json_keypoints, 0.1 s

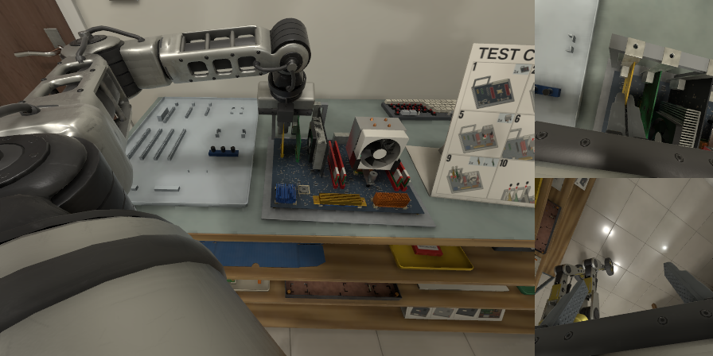R 331 -440 271, 0 0 -100, 0 -100 0, 110. L 449 373 84, 28 26 -92, 69 -73 0, 1. Base. Head 46 45. Camera 94 57 374, 49 52 -70, 72 -69 0
{"right": {"points": [330.9, -440.4, 391.3, 331.3, -375.2, 271.4, 331.3, -505.2, 271.2]}, "left": {"points": [414.9, 341.0, 194.6, 455.9, 364.9, 83.9, 441.6, 380.1, 83.9]}, "base": [0.0, 0.0, 0.000], "head": [0.809, 0.779]}

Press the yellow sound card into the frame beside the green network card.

{"right": {"points": [333.3, -439.0, 391.9, 333.3, -374.0, 271.9, 333.3, -504.0, 271.9]}, "left": {"points": [416.2, 341.8, 192.3, 455.7, 365.3, 81.0, 442.0, 379.8, 81.0]}, "base": [0.0, -0.1, 0.000], "head": [0.807, 0.779]}
